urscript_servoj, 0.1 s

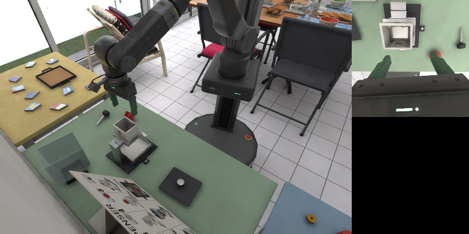R joints 26 48 69 0 63 -14, 558 -318 210, 0 0 -100, -21 -98 0, 86. Torso joints 456. Camera 1022 73 724, -66 -27 -70, -36 93 -1
servoj([0.4584, 0.8394, 1.1976, 0.0019, 1.1023, -0.2461])
rq_move(55)
set_torso([0.456])

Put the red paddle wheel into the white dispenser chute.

servoj([0.5368, 0.8220, 1.2938, 0.0022, 1.0254, -0.4992])
